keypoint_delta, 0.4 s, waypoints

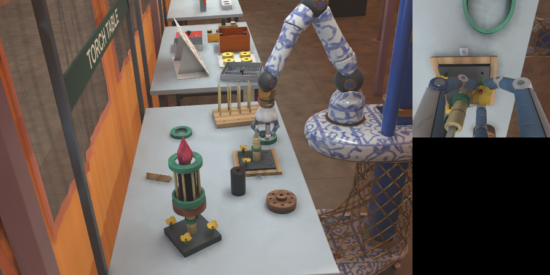R 191 899 1579, -1 100 1, 87 2 -50, 8, tips 0 -14 132, 11 6 132, -9 5 132. Base. Camera 985, -3 49 87, 100 6 0

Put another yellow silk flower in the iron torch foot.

R501524492505500494492500503t500501499i496499498m503498498 B500500500
